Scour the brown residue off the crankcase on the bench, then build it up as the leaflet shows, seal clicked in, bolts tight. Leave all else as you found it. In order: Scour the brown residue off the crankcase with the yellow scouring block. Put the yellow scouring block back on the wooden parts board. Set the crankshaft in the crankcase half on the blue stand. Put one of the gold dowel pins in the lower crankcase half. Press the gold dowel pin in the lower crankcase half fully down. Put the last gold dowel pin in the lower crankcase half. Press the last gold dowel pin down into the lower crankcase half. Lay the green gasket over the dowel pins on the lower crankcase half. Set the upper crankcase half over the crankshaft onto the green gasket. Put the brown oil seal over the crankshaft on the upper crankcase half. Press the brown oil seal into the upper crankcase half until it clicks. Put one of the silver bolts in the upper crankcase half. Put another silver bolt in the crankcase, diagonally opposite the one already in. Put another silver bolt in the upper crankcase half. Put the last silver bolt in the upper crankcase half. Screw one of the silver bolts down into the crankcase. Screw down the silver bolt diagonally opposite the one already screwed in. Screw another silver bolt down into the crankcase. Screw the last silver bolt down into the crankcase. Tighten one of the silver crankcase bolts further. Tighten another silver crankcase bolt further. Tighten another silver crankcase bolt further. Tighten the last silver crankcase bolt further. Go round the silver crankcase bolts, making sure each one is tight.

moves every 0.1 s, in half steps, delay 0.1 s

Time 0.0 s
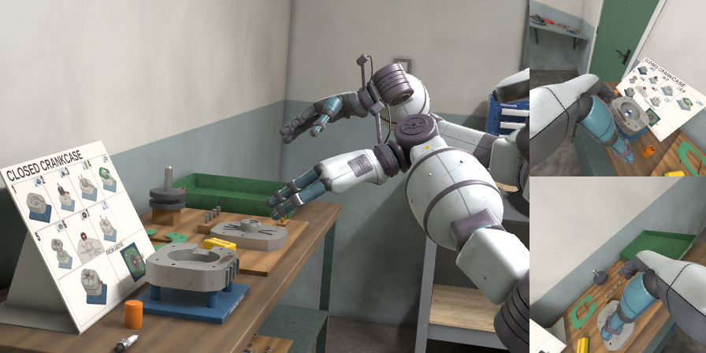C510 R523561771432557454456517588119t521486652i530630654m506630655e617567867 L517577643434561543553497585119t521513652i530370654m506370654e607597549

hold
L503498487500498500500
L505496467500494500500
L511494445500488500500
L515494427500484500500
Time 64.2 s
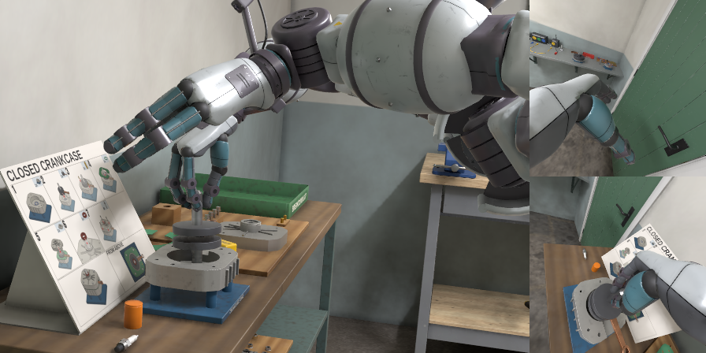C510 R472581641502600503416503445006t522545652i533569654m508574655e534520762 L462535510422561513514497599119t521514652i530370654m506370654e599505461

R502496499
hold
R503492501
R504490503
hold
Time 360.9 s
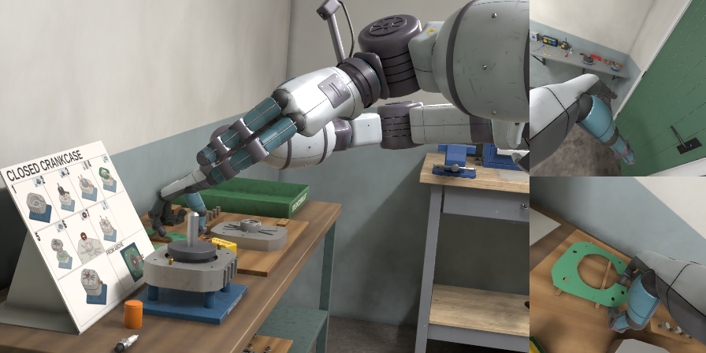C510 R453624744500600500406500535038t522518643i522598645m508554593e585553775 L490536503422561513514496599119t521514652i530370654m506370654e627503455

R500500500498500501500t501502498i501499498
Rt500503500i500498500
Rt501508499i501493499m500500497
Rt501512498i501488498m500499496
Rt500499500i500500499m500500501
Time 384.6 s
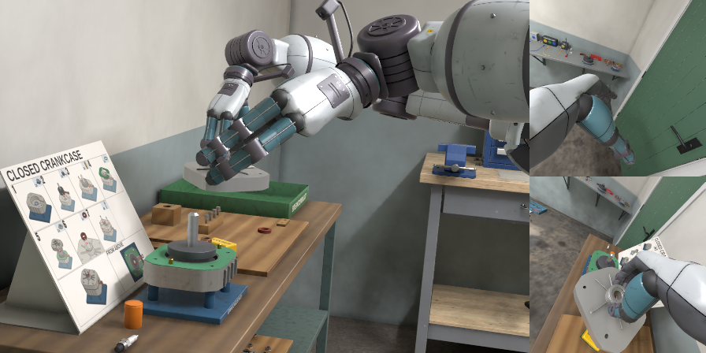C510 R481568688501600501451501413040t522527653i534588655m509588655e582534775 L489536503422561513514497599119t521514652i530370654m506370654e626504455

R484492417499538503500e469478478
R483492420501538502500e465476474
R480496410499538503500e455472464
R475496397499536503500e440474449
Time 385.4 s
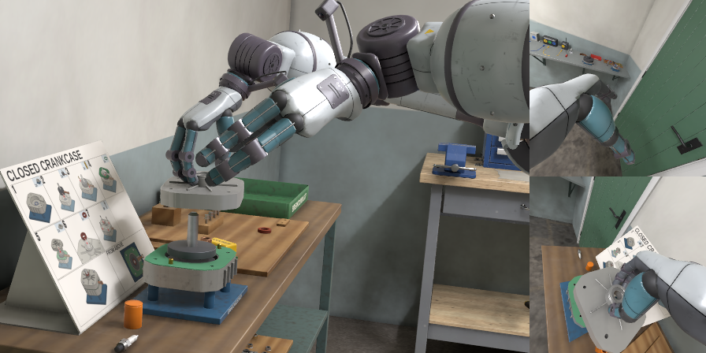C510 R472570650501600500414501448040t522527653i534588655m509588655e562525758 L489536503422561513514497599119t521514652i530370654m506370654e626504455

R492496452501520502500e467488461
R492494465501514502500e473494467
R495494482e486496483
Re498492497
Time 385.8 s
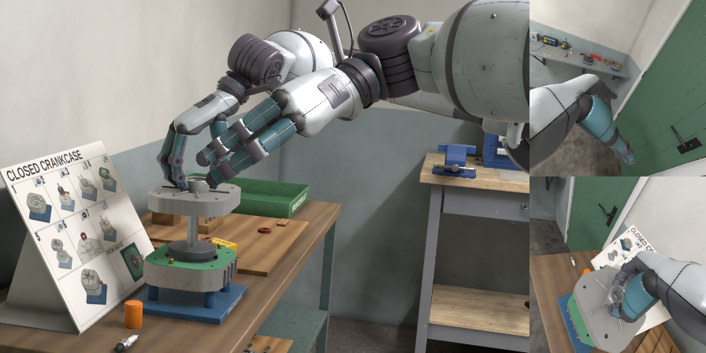C510 R470571640501600500408501461040t522527653i534588655m509588655e555523749 L489536503422561513514497599119t521514652i530370654m506370654e626503455

hold
hold
hold
hold
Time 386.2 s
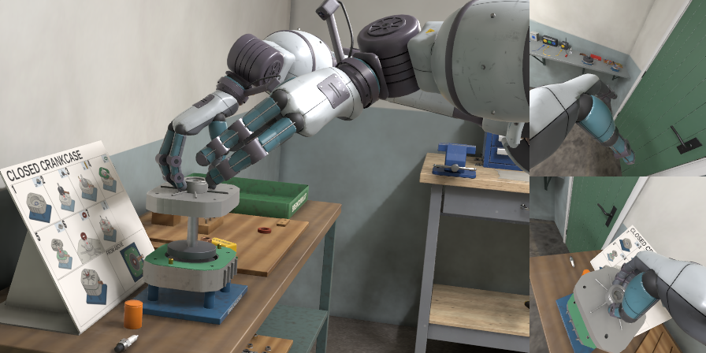C510 R470571640500600500408500461040t522527653i534588655m509588655e554522749 L489536503422561513514497599119t521514652i530370654m506370654e626503455

R503490498
hold
hold
hold
R504492500498500501500
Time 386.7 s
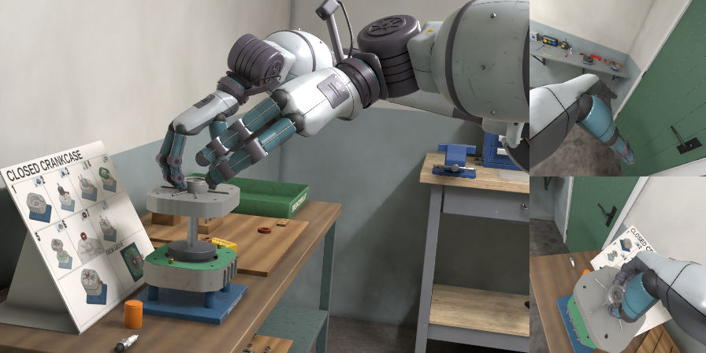C510 R470571640500600500408500461040t522527653i534588655m509588655e554522749 L489536503422561513514496599119t521514652i530370654m506370654e626503455

R504494500494500501500
R503498501494498501500
R502498503494498501500
R504502503
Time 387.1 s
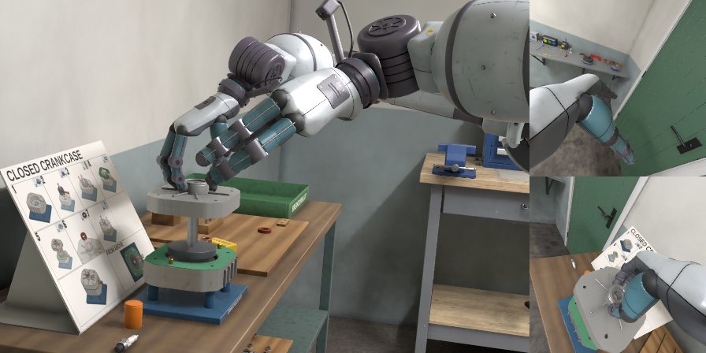C510 R470572640500600497408498460040t522527653i534588655m509588655e555524750 L489536503422561513514496599119t521514652i530370654m506370654e626503455

R503508501497500502500
R503512498
R503514501
R503518501e501506502
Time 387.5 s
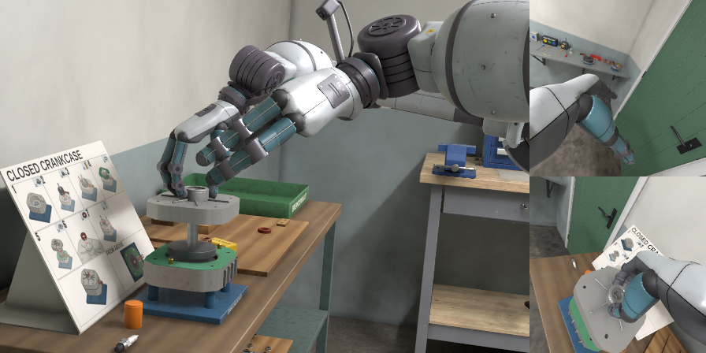C510 R470575640499600495409497460040t522527653i534588655m509588655e556527751 L489536503422561513514496599119t521514652i530370654m506370654e627503455

R503526501e501510502
R503532498e496518497
R502532499e496522497
R503532498e500518500
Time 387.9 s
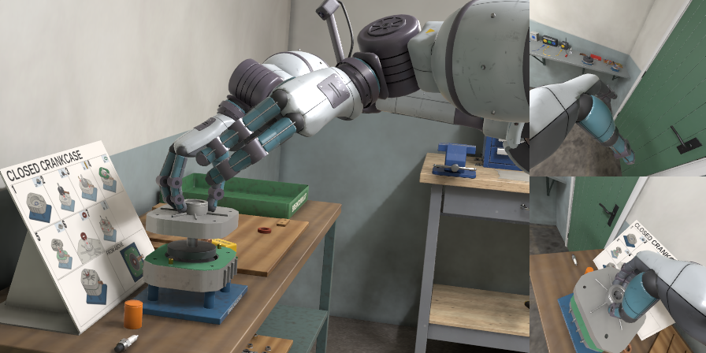C510 R470583640499600495408497460040t522527653i534588655m509588655e556530752 L489536503422561513514496599119t521514652i530370654m506370654e627503455

R502526499e499512498
R504518500e500510500
R504516500e501510502
R502506499e500504500
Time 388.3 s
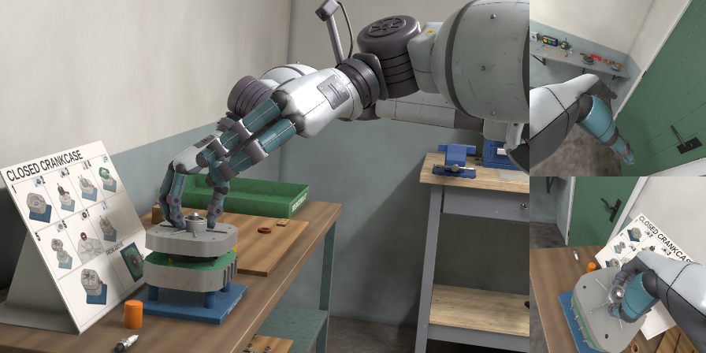C510 R470590640499600495409497460040t522527653i534588655m509588655e556534752 L489536503422561513514496599119t521514652i530370654m506370654e626504455

R503506501e499504498
R503508501e500506500
R503504501t504541486i498478494m498477490e499502498
R504506500e500504500
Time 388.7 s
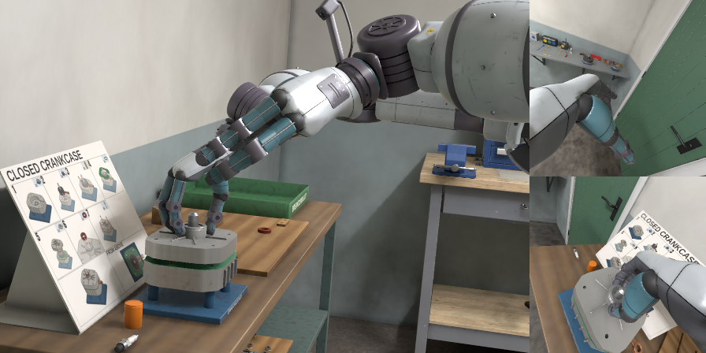C510 R470593640499600495409497460040t522527653i534588655m509588655e556536752 L489536503422561513514496599119t521514652i530370654m506370654e627503455

R502504499e499504498
R502498499e499500498
R504506500t503529492i500485496m499483494
Rt501507499i499498500m501496499
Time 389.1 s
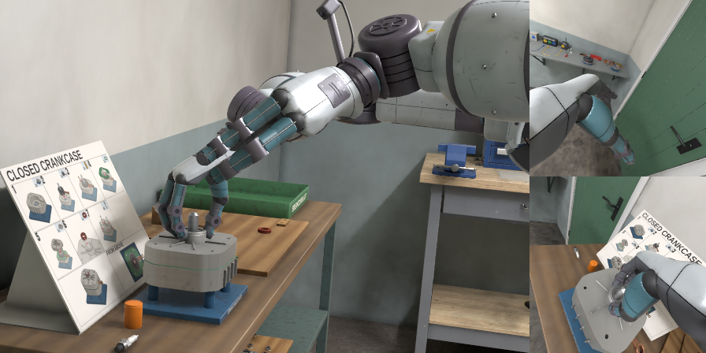C510 R470594640498600495409496459034t522531653i534583654m507586654e556537752 L490536503422561513514496599119t521514652i530370654m506370654e627503455

Rt499496500i499505501m503502501
R499530503t498493501i498508501m503502501
Rt499490502i499507501m501502501
Rt500495501i499504500m501503500
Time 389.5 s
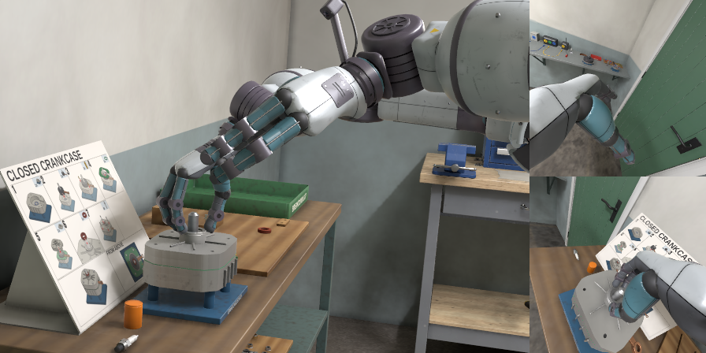C510 R470592640497600495409495460041t521527653i534588655m508590654e556536752 L490536503422561513514497599119t521514652i530370654m506370654e626503455

Rt500496500i500505500m501505500
Rt500495500i500507500m500507500
Rt500493500i500509500m500508500
Ri500505500m500505500
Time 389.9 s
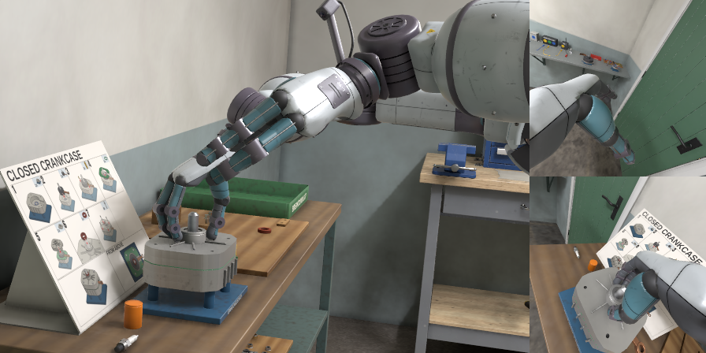C510 R470595640499600495409497460053t521522653i534595655m509596655e556538752 L490536503422561513514496599119t521514652i530370654m506370654e626504455

Rm500502500
hold
hold
hold
R500490500t500498500i500501500m500501500
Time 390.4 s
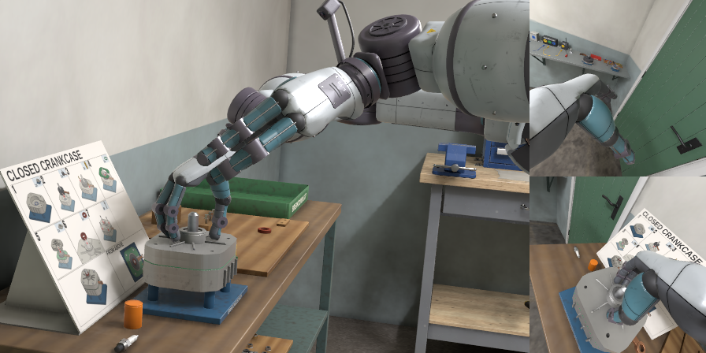C510 R470595640499600495409497460061t521518653i534599655m509599655e556537752 L490536503422561513514496599119t521514652i530370654m506370654e627503455

R500478500
R500468500t500496500i500504500m500504500
R500468500e500476500
R500460500
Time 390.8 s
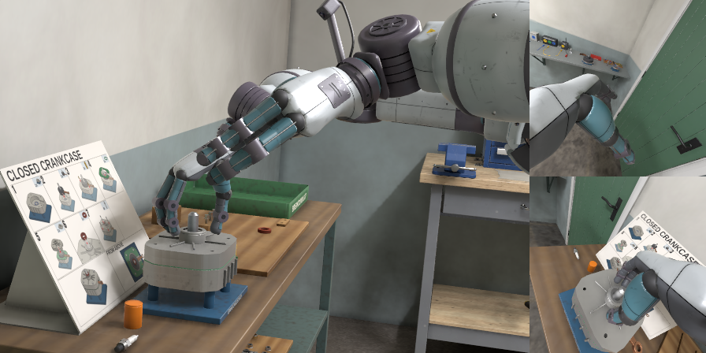C510 R470591640499600495409497460065t521515653i534600655m509601655e556536752 L490536503422561513514496599119t521514652i530370654m506370654e627503455

R500452500
R500442500
R500442500
R500450500
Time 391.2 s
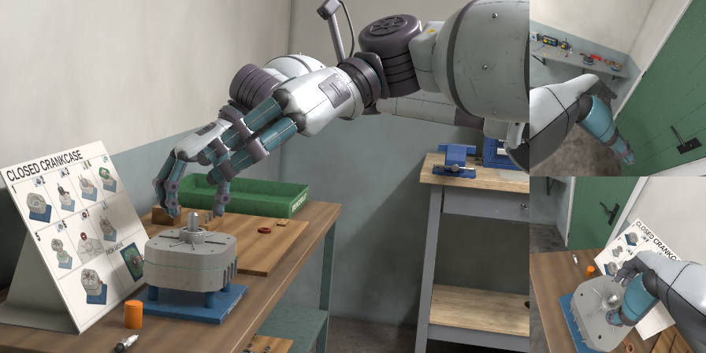C510 R470584640499600495409497460069t521513653i534603655m509603655e556531752 L490536503422561513514496599119t521514652i530370654m506370654e627504455

R500462500e502472499
R500482500e502482499
Re498494497
hold
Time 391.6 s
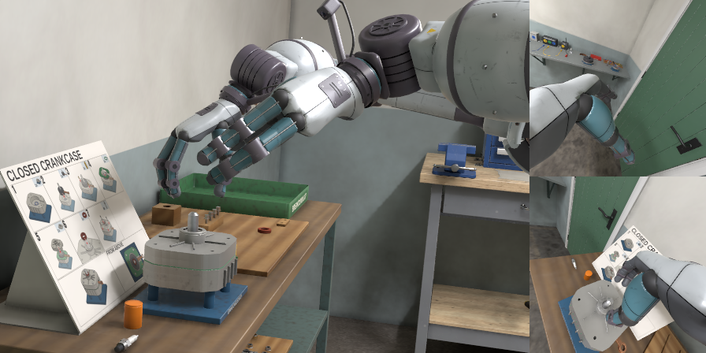C510 R470574640498600495409496460069t521513653i534603655m509603655e556526751 L490536503422561513514496599119t521514652i530370654m506370654e626503455

hold
hold
hold
hold
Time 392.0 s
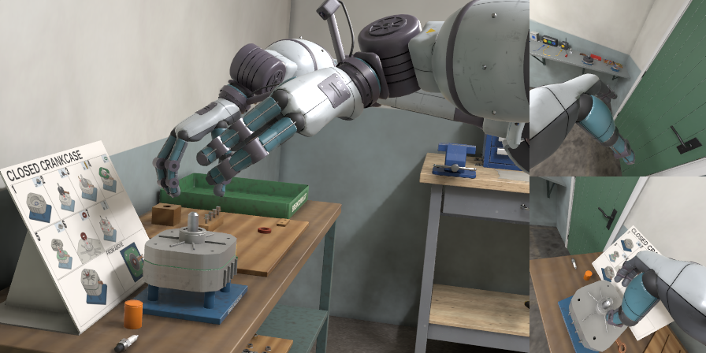C510 R470574640499600495409497460069t521513653i534603655m509603655e556526751 L490536503422561513514496599119t521514652i530370654m506370654e627503455

R499502503
hold
hold
hold
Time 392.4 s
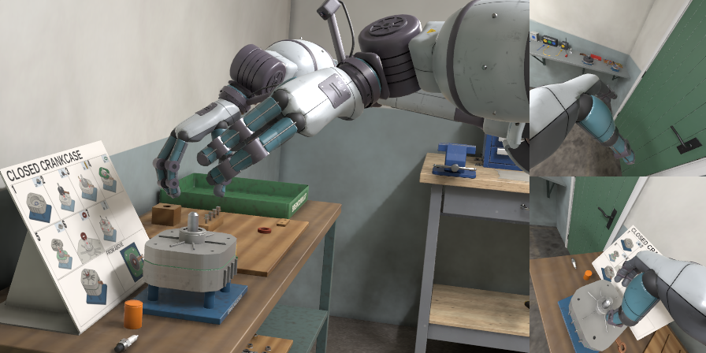C510 R470574640499600495409497460069t521513653i534603655m509603655e556526752 L490536503422561513514496599119t521514652i530370654m506370654e627503455

hold
Rt500496501i499504501m499494498
Rt500488501i495513501m498478487
Rt500480500i491518500m498460467
Rt500478498i490518498m500459452
Ri493514497m503475454
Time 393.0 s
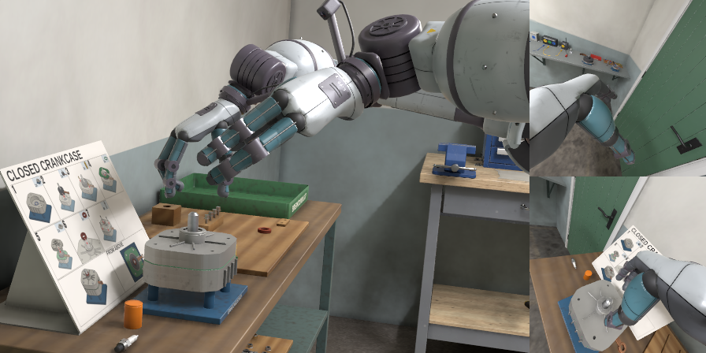C510 R470574640499600495409497460075t521502654i529615656m506579640e556526752 L490536503422561513514496599119t521514652i530370654m506370654e627503455

Rm502491472
hold
Rm500500496
R502502503t500506501i499499500
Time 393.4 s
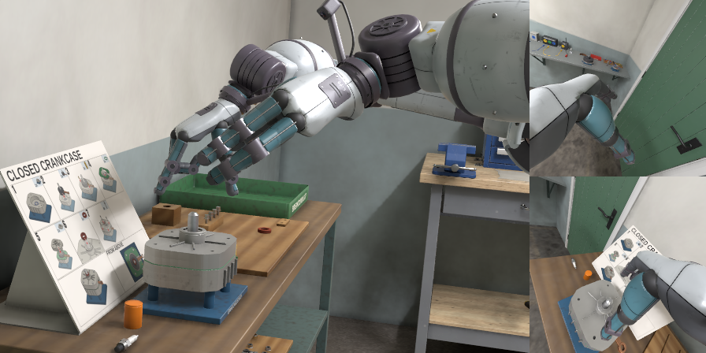C510 R470574640499600495409497460085t521487652i522629653m509555595e556526752 L490536503422561513514496599119t521514652i530370654m506370654e627503455

R505504522502502499500t500510501i499495501
R511506544502504499500t500512501i499492502
R516506569500506500500t500511500i500491501e545500548
R521508587500506500500t500511500i500490501
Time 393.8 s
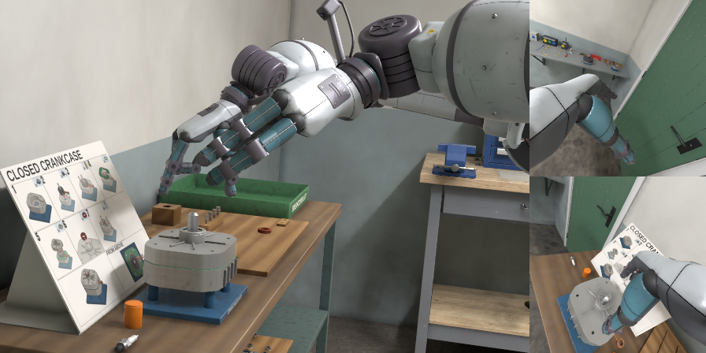C510 R471575644499600496408497461073t521496653i521625654m509555593e558527754 L489536503422561514514496599119t521514652i530370654m506370654e627503455

R524508601500506500500t500511500i500490500
R526512609502506499500t500510499i500490500
R526510613502508499500t501510493i500489500e578506562
R526508613502508499500t502512485i500489494e580502558
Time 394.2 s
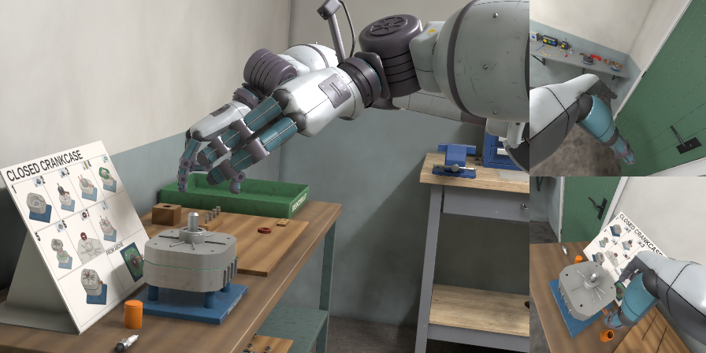C510 R476577664498600496406497465053t521509653i521611655m509555593e571529767 L490536503422561514514496599119t521514652i530370654m506370654e627503455

R527504611501508497500t502510482i501489488e579500552
R527504611501508497500t501505489i502490483e579506548
R526502613502510499500t501504493i502494490e583506546
R526504613502510499500t501508496i500497506m500499498e582504541
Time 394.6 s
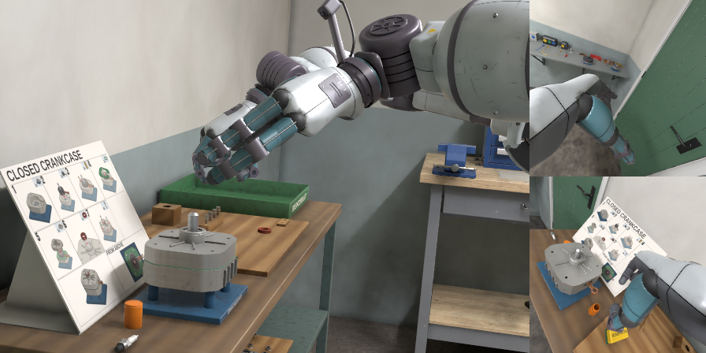C510 R481578684499600496405498470033t524522637i522597646m509555593e588530778 L490536503422560514514496599119t521514652i530370654m506370654e627503455

R526500612502510499500t500501498i499503503m500499500e579504536
R526500612502508499500t500499501i501499497e577504531
R528500612503508498500t500505501i502489492m500500498e577504528
R526498613502508499500t501517497i503478491m500499496e578502525
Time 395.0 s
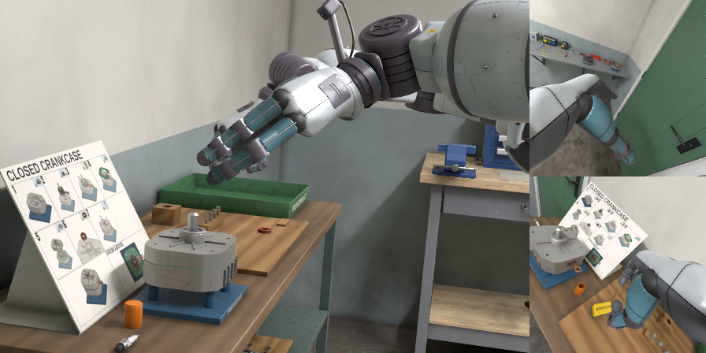C510 R487578709499600497403498477028t524526633i523594642m509554593e605531786 L490536503422561514514496599119t521514652i530370654m506370654e627503455

R526502612502508499500t502524493i504475490e571504520
R526512612502510499500t500495500i500506498m500500502e572506519
R526518609502510499500t499484502i498517501
R525528607502508499500
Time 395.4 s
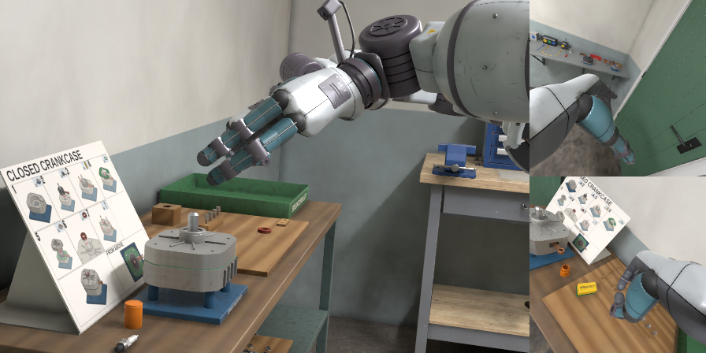C510 R492579729499600498402499481000t525544630i527571632m509553589e620532790 L490536503422561514514496599119t521514652i530370654m506370654e627504455

R523540604502508499500
R523554599502508499500
R523564595502506499500e549512505
R522570589502506499500e539506504
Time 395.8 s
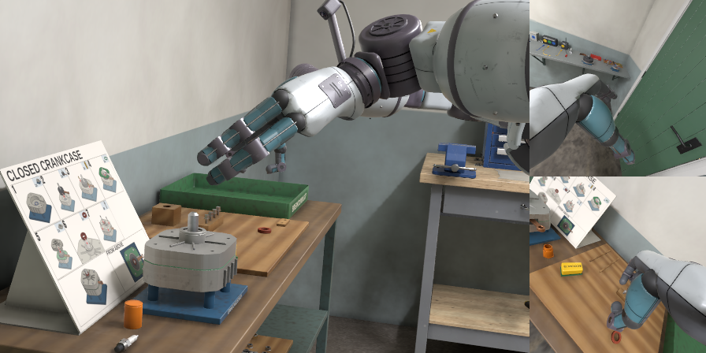C510 R498587754499600499401499488027t524525633i525591635m509554592e632535793 L490536503422561514514496599119t521514652i530370654m506370654e627504455

R519572583502506499500
R519576579502506499500
R516562569501506502500
R514554558
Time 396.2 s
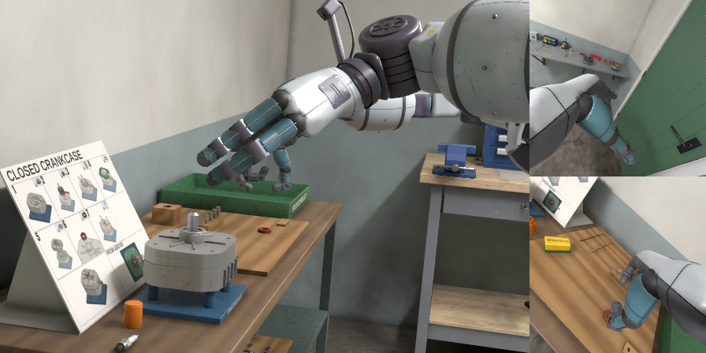C510 R502601771500600500400500492028t524525633i525591635m509554592e639537793 L490536503422561513514496599119t521514652i530370654m506370654e627504455

R510540543502504499500
R508528530
R503514514
hold
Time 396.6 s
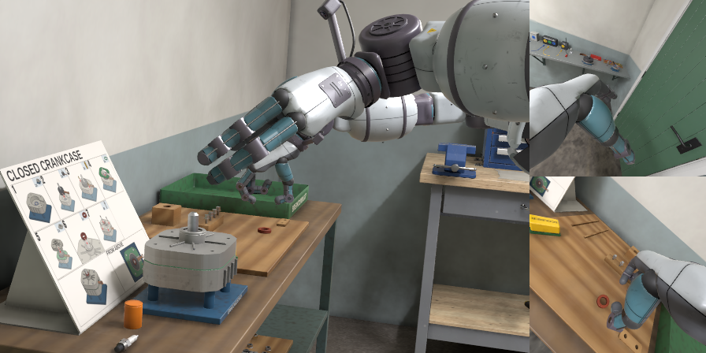C510 R505610781501600500400501495028t524525633i525591635m509554592e642539793 L490536503422561513514497599119t521514652i530370654m506370654e627503455

hold
hold
R500500500
R501508497
R501524493
